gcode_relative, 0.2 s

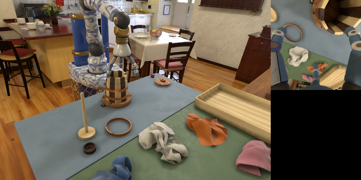R 492 -95 240, 1 0 -100, 4 100 0, 142, tips 0 -81 146, 71 40 146, -71 41 147. Base. Camera 1162 -596 598, -65 58 -49, 65 76 4

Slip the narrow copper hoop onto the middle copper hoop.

G91 G1 X34.1 Y-20.9 Z-10.3
